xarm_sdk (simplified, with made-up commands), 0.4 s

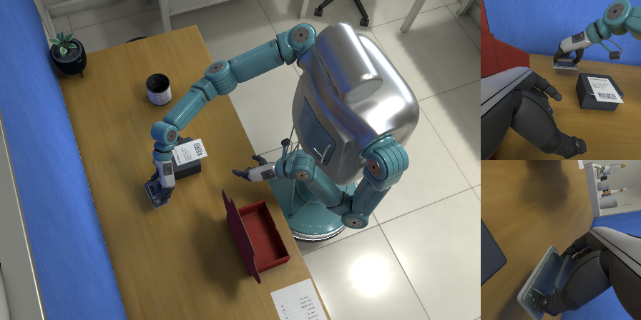R 705 -88 82, 50 -1 -86, 2 100 0, 46, tips 15 5 125, 15 89 126, 6 44 69. L 401 -24 137, 14 -74 -66, -98 -20 1, 49, tips 15 -3 124, 15 -90 126, 6 -44 74. Base. Camera 800 524 1600, -24 -35 -90, -89 46 6
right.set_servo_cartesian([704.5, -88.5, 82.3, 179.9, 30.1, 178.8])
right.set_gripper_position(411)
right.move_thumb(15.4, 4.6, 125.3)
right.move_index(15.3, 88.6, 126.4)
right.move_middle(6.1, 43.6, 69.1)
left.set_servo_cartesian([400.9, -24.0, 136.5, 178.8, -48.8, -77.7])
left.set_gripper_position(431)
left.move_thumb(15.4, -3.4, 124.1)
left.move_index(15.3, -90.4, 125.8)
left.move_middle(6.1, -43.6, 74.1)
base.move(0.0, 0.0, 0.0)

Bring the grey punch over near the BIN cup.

right.set_servo_cartesian([658.8, -90.8, 134.0, 180.0, 29.9, 180.8])
right.set_gripper_position(279)
right.move_thumb(16.5, 27.2, 124.4)
right.move_index(17.2, 66.0, 125.6)
right.move_middle(6.1, 43.6, 68.5)
left.set_servo_cartesian([400.8, -23.9, 136.3, 178.7, -48.8, -77.7])
left.set_gripper_position(433)
left.move_thumb(15.4, -3.0, 124.4)
left.move_index(15.4, -90.6, 125.8)
left.move_middle(6.1, -43.6, 74.5)
base.move(-0.1, 0.1, 0.0)
